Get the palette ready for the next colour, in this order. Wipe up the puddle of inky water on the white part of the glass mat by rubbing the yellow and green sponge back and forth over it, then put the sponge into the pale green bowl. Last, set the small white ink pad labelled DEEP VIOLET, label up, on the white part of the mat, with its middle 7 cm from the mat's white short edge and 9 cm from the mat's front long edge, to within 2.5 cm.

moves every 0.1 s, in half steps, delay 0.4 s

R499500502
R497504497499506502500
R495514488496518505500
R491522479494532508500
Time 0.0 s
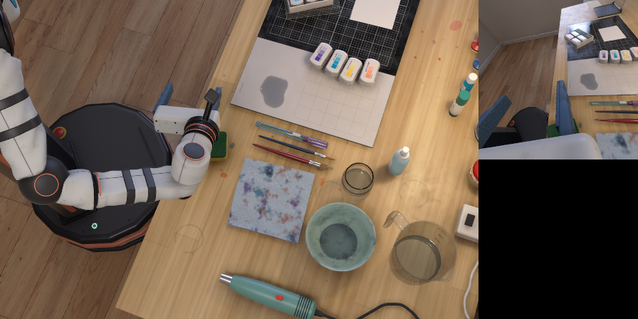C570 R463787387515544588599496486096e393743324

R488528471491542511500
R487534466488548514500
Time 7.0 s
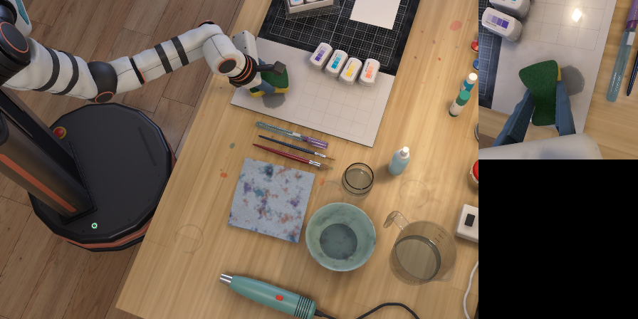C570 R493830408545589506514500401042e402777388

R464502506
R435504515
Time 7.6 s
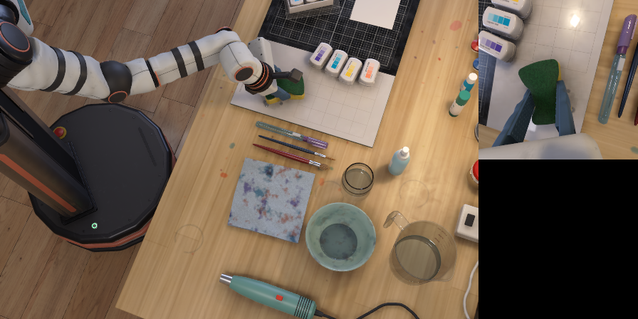C570 R499830404546589507514500401042e410773387

R529504485
R553502477
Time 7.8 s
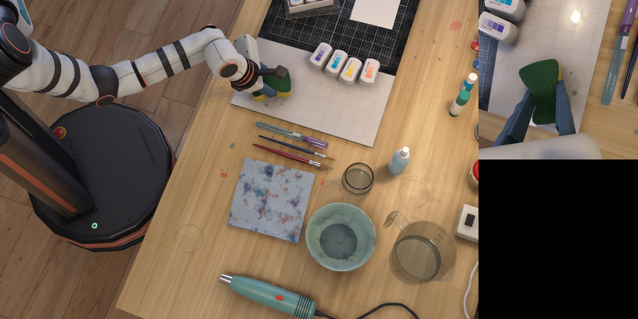C570 R491830406546589507514500401042e402777387

R566502472
R556502474
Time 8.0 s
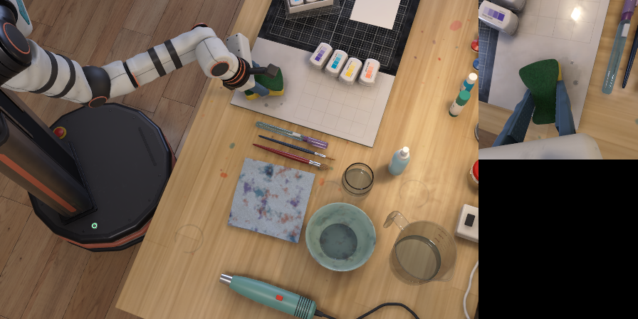C570 R488830407546589507514500401042e397779387

R532502480
R497500495
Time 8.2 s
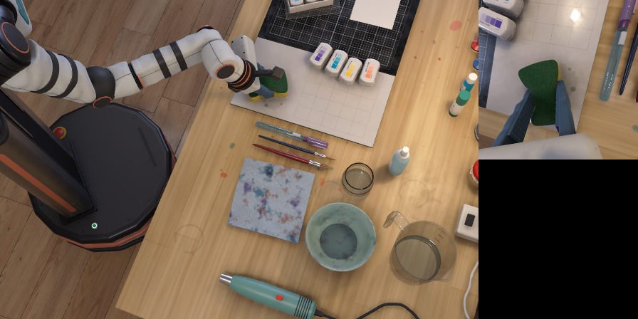C570 R490830405546589507514500401042e401778386

R462500507
R435504515
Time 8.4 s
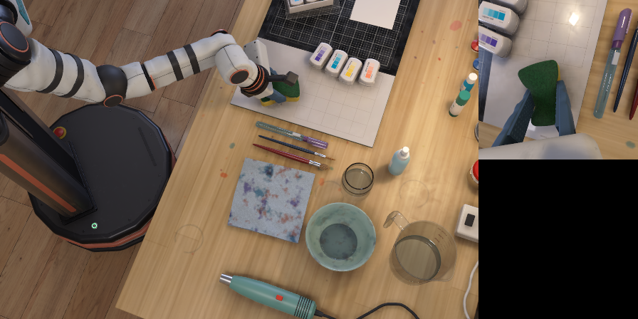C570 R499831401545589507514500401042e408774385

R424504519
R433502517
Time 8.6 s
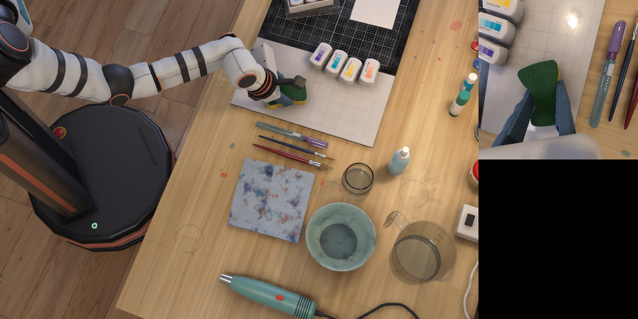C570 R502831400545589507514500401042e411772384

R457504511
R494504498
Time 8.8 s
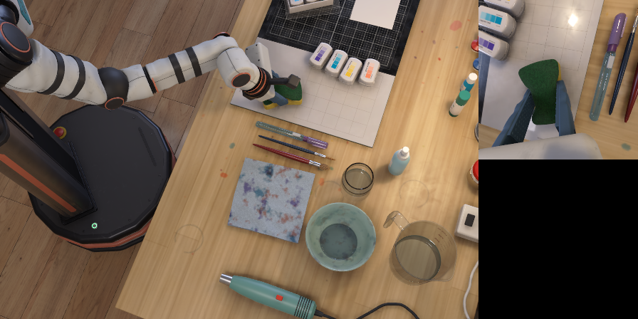C570 R499830400545589507514500401042e408775384

R526504485
R553504474
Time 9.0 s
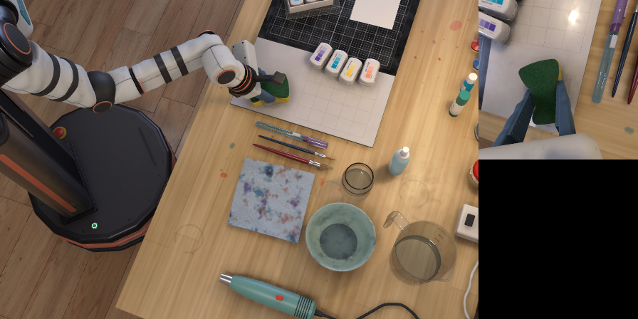C570 R491830402546589507514500401042e400778384

R566502472
R556502474
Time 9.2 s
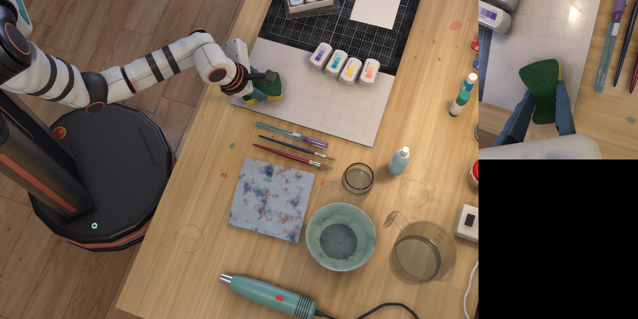C570 R487830403546588507514500401042e396780384

R533500483
R495500496
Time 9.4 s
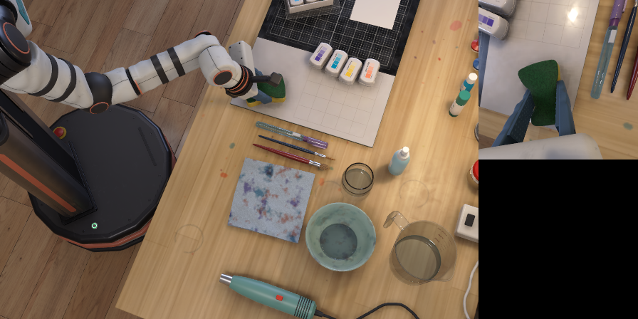C570 R489830402546589507514500401042e399779383

R464502509
R436504519
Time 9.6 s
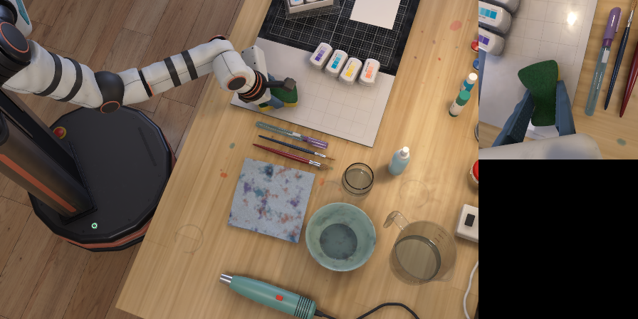C570 R496831399545589507514500401042e406776382

R424504525
R434502520
